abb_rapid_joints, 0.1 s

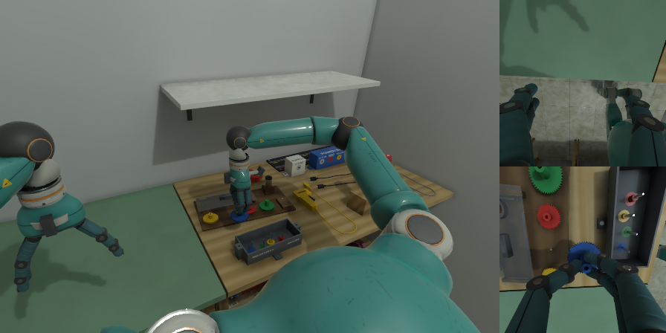R joints 139 52 -90 94 -69 85 69, 524 -54 97, -1 1 -100, -100 0 1, 2, tips 0 -9 145, 12 10 146, -12 10 146. L joints 155 112 -86 121 -60 112 -44, 361 361 220, 0 0 -100, 0 -100 0, 126, tips 0 75 145, 12 -74 147, -12 -74 147. Torso joints 292. Base. Camera -94 239 617, 78 -41 -48, -46 -89 2
T_ROB_R: MoveAbsJ [139.0,52.3,-90.2,93.7,-69.5,84.7,68.8], vmax, fine, tool0;
T_ROB_R: g_MoveTo 2.1;
T_ROB_R: Set_thumb [0.0,-9.2,144.8];
T_ROB_R: Set_index [11.5,9.8,146.1];
T_ROB_R: Set_middle [-11.5,10.3,146.4];
T_ROB_L: MoveAbsJ [155.1,111.8,-86.3,120.9,-59.6,112.2,-43.5], vmax, fine, tool0;
T_ROB_L: g_MoveTo 126.1;
T_ROB_L: Set_thumb [0.0,75.1,145.4];
T_ROB_L: Set_index [11.5,-74.1,146.5];
T_ROB_L: Set_middle [-11.5,-74.1,146.5];
Set_torso [291.7];
Set_base [0.0,0.0,0.0];

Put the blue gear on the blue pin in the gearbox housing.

T_ROB_R: MoveAbsJ [140.2,55.2,-89.8,104.5,-68.1,83.0,76.5], vmax, fine, tool0;
T_ROB_R: g_MoveTo 0.0;
T_ROB_R: Set_thumb [0.0,1.8,139.6];
T_ROB_R: Set_index [11.5,1.0,142.7];
T_ROB_R: Set_middle [-11.5,0.1,142.5];
T_ROB_L: MoveAbsJ [155.2,111.7,-86.3,120.8,-59.6,112.3,-43.5], vmax, fine, tool0;
Set_base [-0.1,0.0,0.0];
